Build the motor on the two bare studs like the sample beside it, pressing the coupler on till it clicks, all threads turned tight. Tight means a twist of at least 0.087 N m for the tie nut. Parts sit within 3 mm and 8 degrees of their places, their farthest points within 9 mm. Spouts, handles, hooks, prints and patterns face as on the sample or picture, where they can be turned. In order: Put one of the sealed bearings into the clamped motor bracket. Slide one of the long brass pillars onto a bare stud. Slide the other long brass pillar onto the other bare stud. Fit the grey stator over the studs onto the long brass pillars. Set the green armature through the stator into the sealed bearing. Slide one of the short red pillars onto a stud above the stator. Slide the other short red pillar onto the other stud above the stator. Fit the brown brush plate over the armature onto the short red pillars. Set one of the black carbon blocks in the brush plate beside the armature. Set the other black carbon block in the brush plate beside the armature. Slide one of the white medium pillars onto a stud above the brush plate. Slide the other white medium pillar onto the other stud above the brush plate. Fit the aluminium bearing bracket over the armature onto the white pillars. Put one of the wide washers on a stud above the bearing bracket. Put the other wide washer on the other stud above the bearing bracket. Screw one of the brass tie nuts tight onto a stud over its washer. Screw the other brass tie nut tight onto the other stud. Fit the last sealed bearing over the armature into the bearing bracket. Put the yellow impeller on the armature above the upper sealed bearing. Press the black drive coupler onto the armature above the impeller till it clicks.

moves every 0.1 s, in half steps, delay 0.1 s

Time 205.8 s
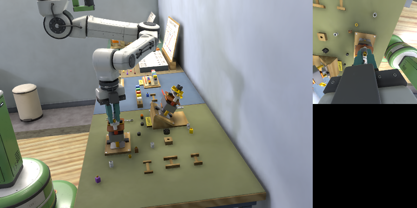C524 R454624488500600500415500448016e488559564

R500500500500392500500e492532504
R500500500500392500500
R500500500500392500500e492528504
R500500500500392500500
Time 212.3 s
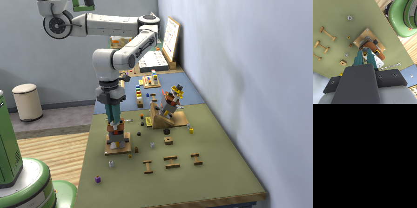C524 R454624488500600500406500535016e489553562

R500498500500390500500
R498498499500392500500e496524505
R498500499500392500500
R500500500500392500500e494526504
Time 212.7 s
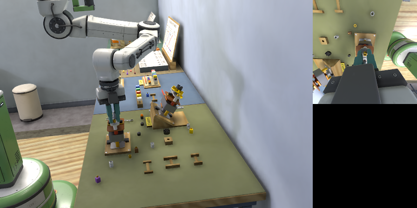C524 R454624488500600500415500447016e487560564

R500500500500392500500
R500500500500392500500
R500500500498392499500e492530505
R500500500498392499500
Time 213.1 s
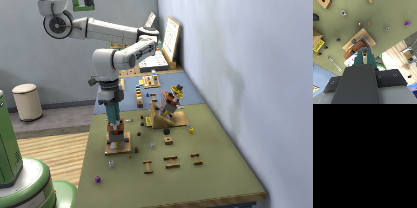C524 R454624488500600500469500405016e486565564

R500498500500392500500
R498500499500400500500e490530498
R500500500500436500500
R500500500500476500500
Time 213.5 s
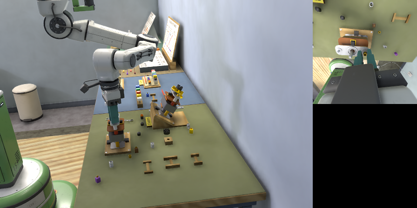C524 R454624488500600500545500411016e484572565

hold
R498498499500500500484
hold
hold
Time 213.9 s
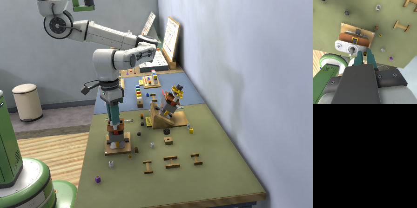C524 R454624488500600500555500416016e484573565

hold
hold
hold
R500500500500508500500
R500500500500546500500
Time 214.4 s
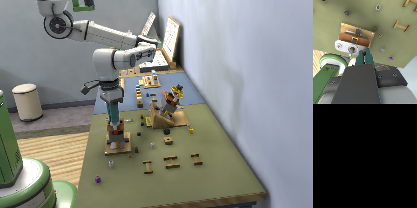C524 R454624488500600500555500416009e484573565

R500500500500586500500e510470497
R499500502500604500500
R499500502500608500500e510462495
R499500502501608498500
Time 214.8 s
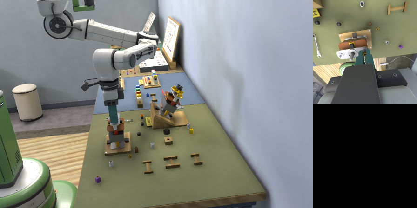C524 R454624488500600499505500400009e485568565

R500500500501608498500
R500500500503608499500e509468493
R500500500502608501500
R499500502502608501500e507470494
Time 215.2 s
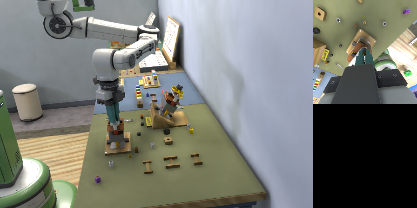C524 R454624488500600500432500427009e487561564

R499500502501608498500
R499500502501608498500
R500500500500608500500e504474495
R500500500502608501500
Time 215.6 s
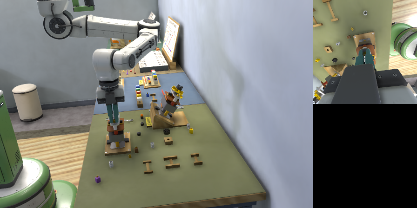C524 R454624488500600500400500498009e488556563

R500500500501608498500e503472491
R499500502501610498500
R499500502500610500500
R499500502500608500500e501480496
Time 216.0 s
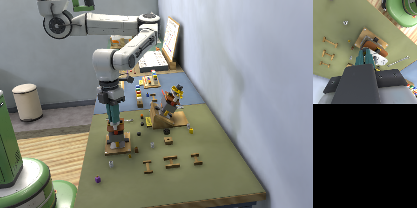C524 R454624488500600500430500571009e489550562

R499500502500608500500
R500500500501608498500e501480492
R500500500501608498500
R500500500501608498500e501480492
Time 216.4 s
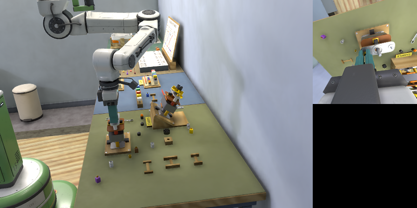C524 R454624488500600500513500599009e489545560

R499500502502608501500
R499500502502608501500e502480494
R499500502500608500500
R499500502501608498500
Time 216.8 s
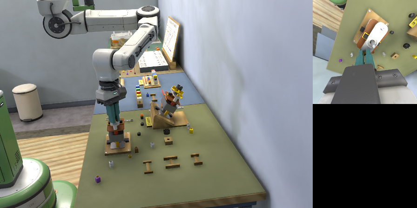C524 R454624488500600500574500567009e489542559

R499500502501602498510e499486491
R500500500502564501507
R500500500502524501500
hold
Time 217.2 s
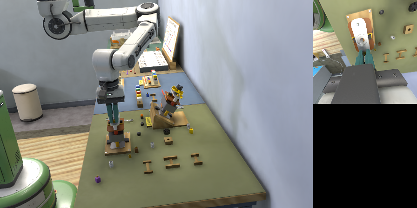C524 R454624488500600500600500507009e489540558

hold
hold
hold
hold
R500498500500454500500
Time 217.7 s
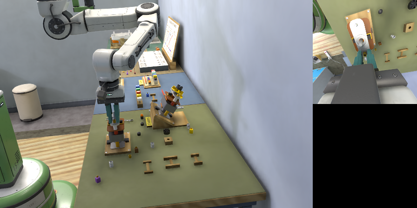C524 R454624488500600500600500505016e489540558

R500498500498410499500e500510504
R500500500498394499500
R497500501500392500500e500512504
R499500502500392500500
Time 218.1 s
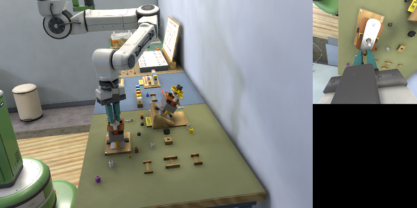C524 R453624488500600500578500562016e489542559

R500500500500392500500e499512502
R500500500500392500500
R500498500500392500500
R500498500500392500500
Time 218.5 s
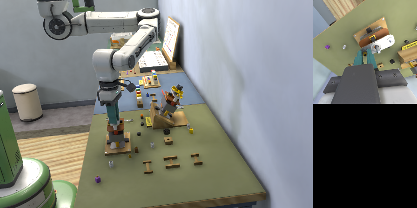C524 R454624488500600500510500600016e489545560

R498500499500390500500e499518504
R498500499500390500500
R500500500500392500500e499514504
R500502500500392500500
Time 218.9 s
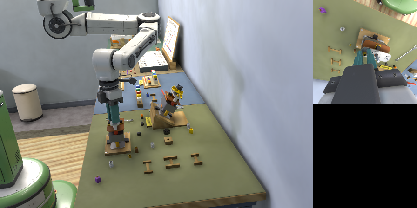C524 R453624488500600500434500575016e489549561

R500498500500392500500
R500498500500392500500
R500500500500392500500e496522505
R500500500500392500500
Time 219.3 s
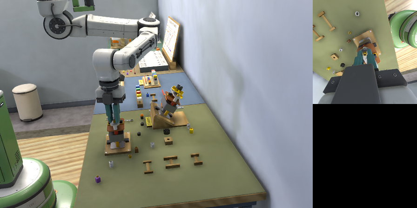C524 R454624488500600500400500505016e488555563

R500500500500392500500
R500500500500392500500e495526502
R500500500500392500500
R498500499500392500500e495524502
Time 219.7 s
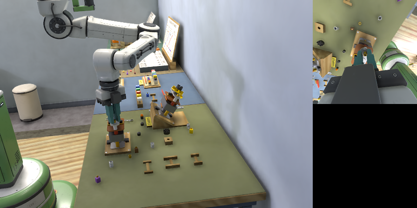C524 R454624488500600500427500432016e487560564

R498500499500392500500
R500498500500392500500
R499500502500392500500e490532503
R500500500500392500500
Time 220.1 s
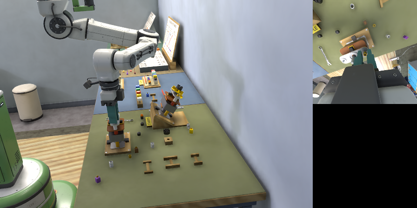C524 R454624488500600500499500400016e486567565

R500500500500398500500
R500498500500436500500
R500500500501476498500
hold
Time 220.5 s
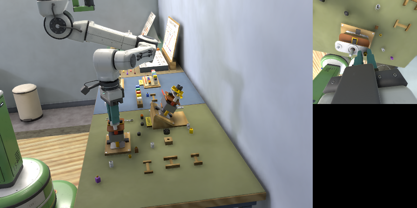C524 R454624488500600500554500416016e483573565

R498500499500502500484
hold
R500498500
hold
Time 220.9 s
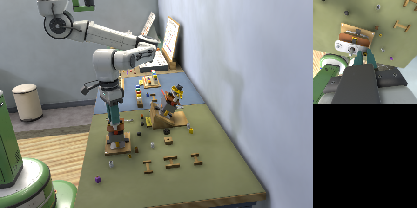C524 R453624488500600500554500416014e483573565

hold
hold
R500500500500506500500
R500500500500544500500e507478498
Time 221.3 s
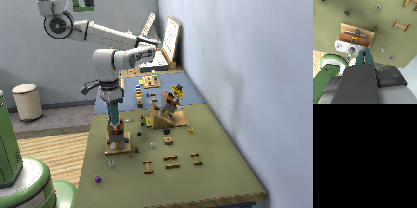C524 R454624488500600500554500416009e484573565

R500500500500584500500
R499500502500604500500
R499500502500608500500e510462495
R499500502500608500500
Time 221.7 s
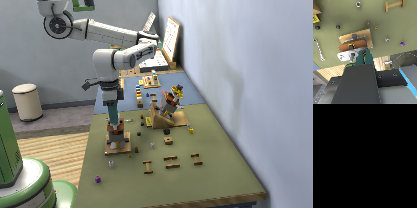C524 R454624488500600500495500400009e485568565

R500500500501608498500
R500500500501608498500e508468495
R500500500502608501500
R500500500503608499500
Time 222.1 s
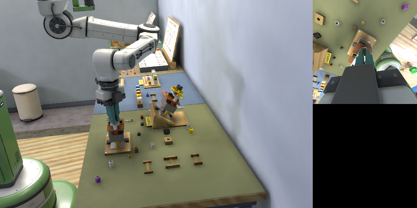C524 R454624488500600500425500434009e487561564

R500500500501610498500e507470494
R500500500500610500500
R500500500500608500500e504474495
R500500500500608500500
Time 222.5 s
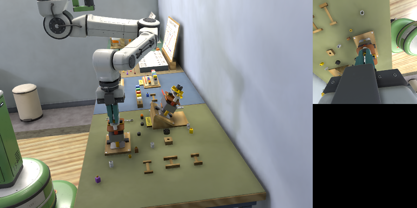C524 R454624488500600500400500509009e488555563

R500500500500608500500e504472495
R500500500500608500500
R500500500500608500500
R500500500500608500500e502478494
